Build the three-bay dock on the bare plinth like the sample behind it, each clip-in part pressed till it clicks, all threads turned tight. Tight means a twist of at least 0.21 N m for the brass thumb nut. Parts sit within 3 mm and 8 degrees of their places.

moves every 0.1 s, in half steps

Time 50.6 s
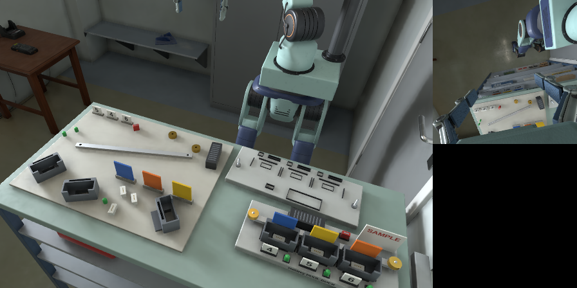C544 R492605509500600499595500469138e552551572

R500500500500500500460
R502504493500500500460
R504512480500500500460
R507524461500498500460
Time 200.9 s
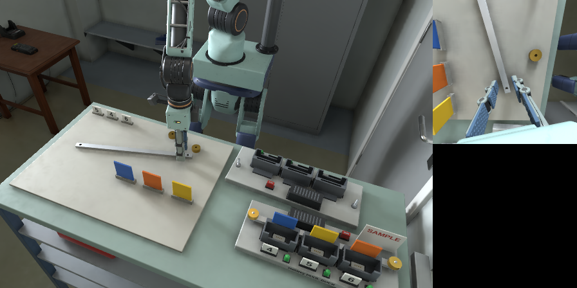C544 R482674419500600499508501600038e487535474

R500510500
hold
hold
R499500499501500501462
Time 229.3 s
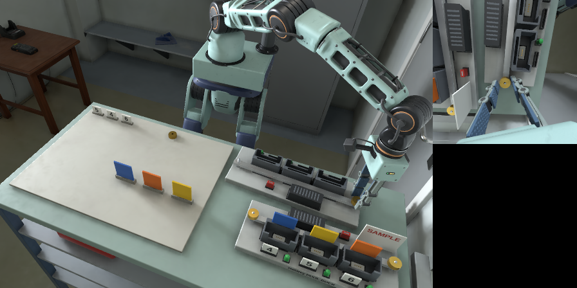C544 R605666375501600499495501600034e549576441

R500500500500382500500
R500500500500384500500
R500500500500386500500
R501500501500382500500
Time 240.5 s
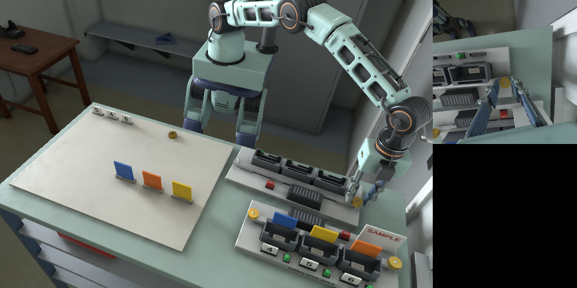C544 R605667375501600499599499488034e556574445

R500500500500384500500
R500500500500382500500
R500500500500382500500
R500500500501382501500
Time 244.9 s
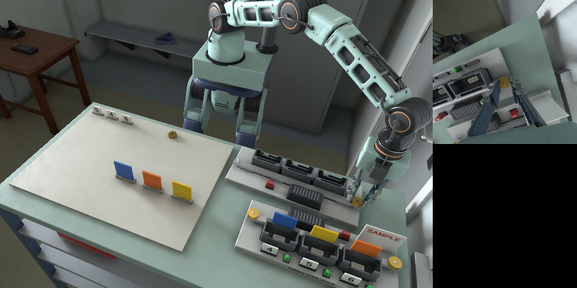C544 R605667375501600500585499447026e557574445

R499500499499536501500
R500500500500484500500
R501500501
hold
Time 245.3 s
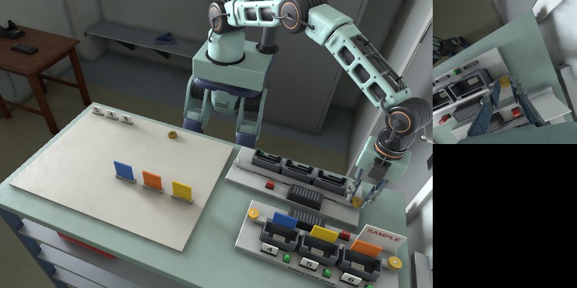C544 R605667375501600499584499445027e557574446

hold
hold
R501500501501506499500
R501500501501512499500
hold
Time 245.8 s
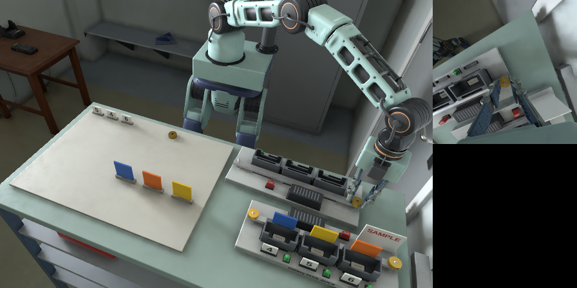C544 R605667375501600500582499443027e557574445

R501500501500506500500
hold
hold
R501500501500504500510
R501500501500504500507
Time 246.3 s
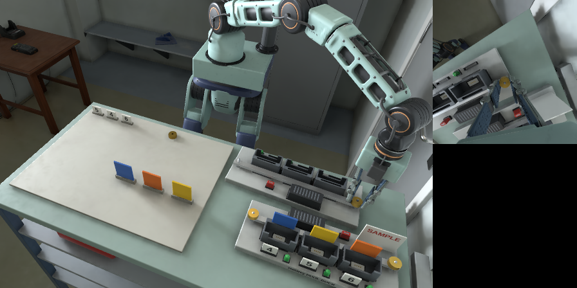C544 R605667375501600500581499442028e557574446

hold
hold
R499492499
R499476499
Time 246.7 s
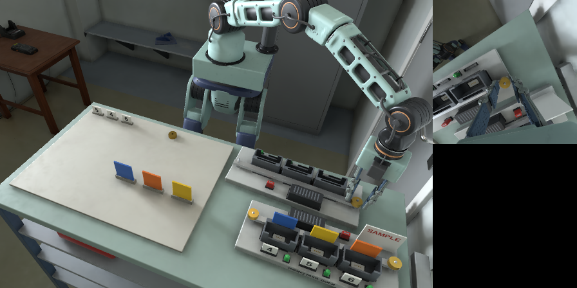C544 R605667375501600500581499441034e558574446

R490458504500498500500
R474444513500496500500
R449446525500492500500
R422464539500486500500
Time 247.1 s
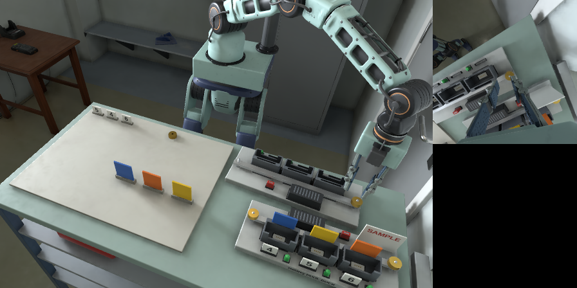C544 R600656378501600499583499444034e553563449

R405484547501480501516
R402492550501476501500
R403496551503474500500
R402498553503472500500
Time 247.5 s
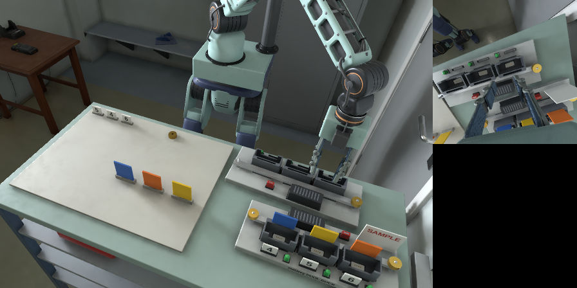C544 R579654388501600499591499459050e540546458

R402500550501470501500
R403500548501470501500
R402500550503468500500
R402500550503466500500
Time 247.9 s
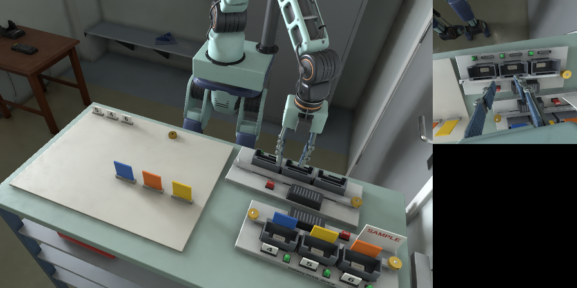C544 R558654399501600499598499481050e527535466

R402500550501466501500
R402500550501466501500
R405500550501464501500
R402500550501464501500
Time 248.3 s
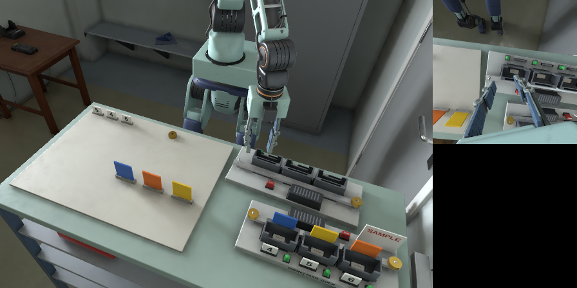C544 R536654409501600499600499507050e517529475

R402500550500466500500
R403500548500466500500
R402500550501466501500
R402500550501468501500
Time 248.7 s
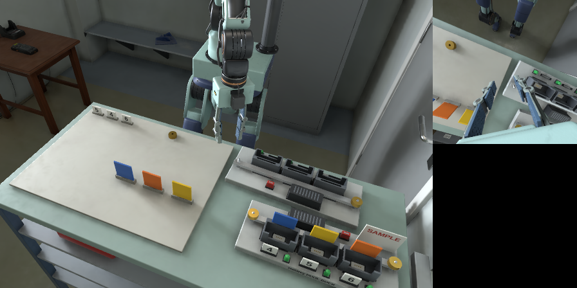C544 R515654420501600499595500532050e509524485

R405500550501470501500
R405500550501470501500
R403504548501472501500
R403512548501474501500
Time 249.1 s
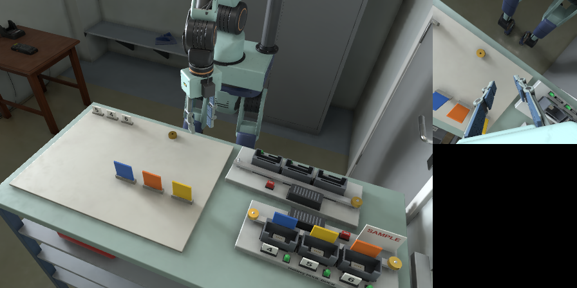C544 R494655431501600499586500552050e504522492

R409522546501478501500
R415534543501482501500
R432546535501486501500
R454552524500490500500
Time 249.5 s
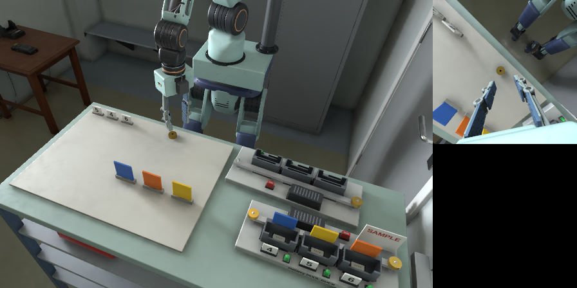C544 R476662440501600500578500563050e497524491

R474546513
R490534507
R499520501500500503500
hold
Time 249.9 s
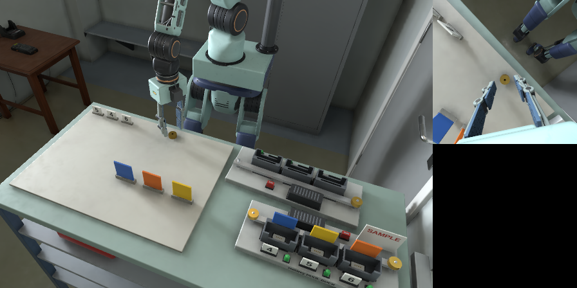C544 R472670441501600500576500565050e492527487

R500502500
R500500500
hold
hold
R499506501
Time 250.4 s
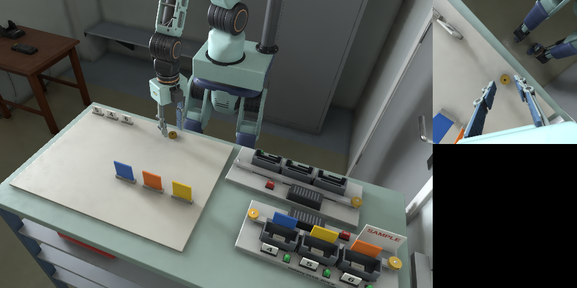C544 R472670441500600500576500565050e492527486

R500512503
R500518503
R500520500
R500516500
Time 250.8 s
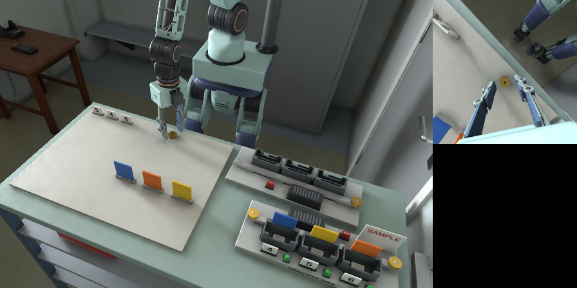C544 R472673442500600500576500565050e491528484

R500510500
hold
R499502501
R500500500499500501460
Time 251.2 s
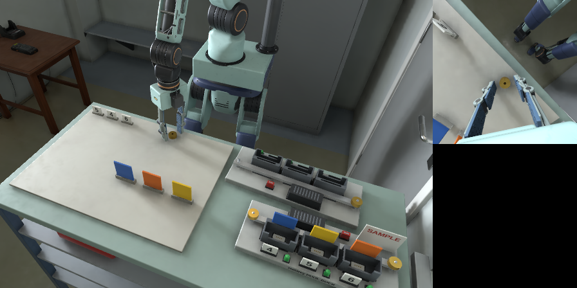C544 R472675442500600500576500565050e490529483

R500500500499500501460
R500500500500500500460
R500500500500500500460
R500500500500500500469
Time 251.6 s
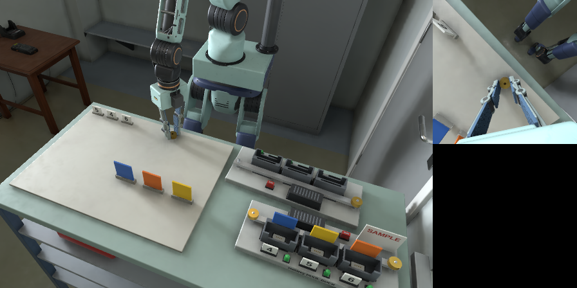C544 R472675442500600499576501565026e490529483

hold
hold
hold
hold
hold
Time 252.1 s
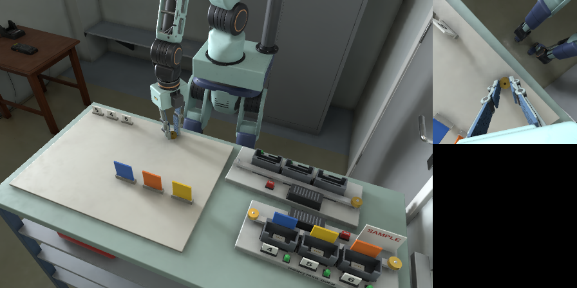C544 R472675442500600499576501565025e490529483

R500486500
R501466499
R513442493500496500500
R529426481500488500500
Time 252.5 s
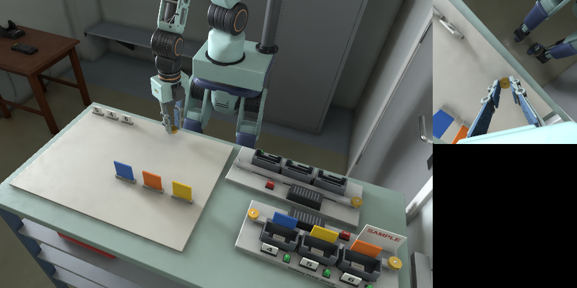C544 R474666441499600499575501566025e494526488

R557430464500468500500
R578448449501450499500
R586468445501438499500
R583484448500434500500
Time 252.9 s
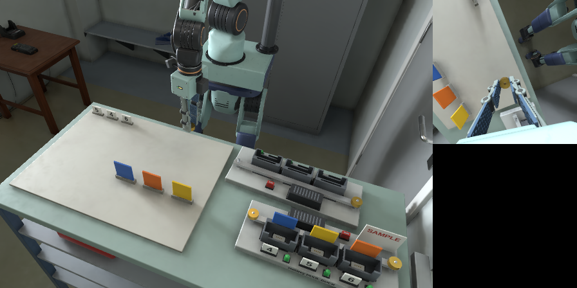C544 R490655431499600500544501590025e501523492

R580494451499434499500
R578498452500432497500
R577500451500432497500
R578504449499434499500
